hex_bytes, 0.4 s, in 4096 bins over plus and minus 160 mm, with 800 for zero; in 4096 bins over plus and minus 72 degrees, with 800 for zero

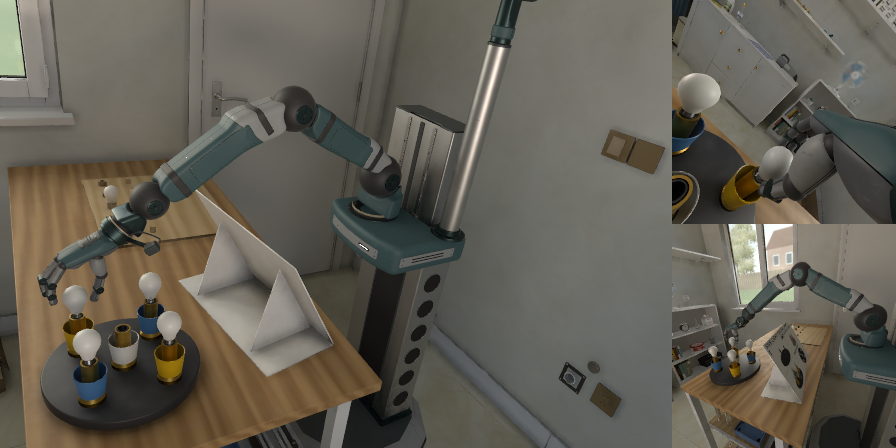R -426 633 814, -17 98 -12, -81 -21 -55, 57, tips 16 9 125, 21 81 126, 5 80 125. Base. Camera 796, 6 44 89, 99 -14 0

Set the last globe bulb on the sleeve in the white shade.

7F68057D080080080062D7FD8268007FF7E9801800800800800800800
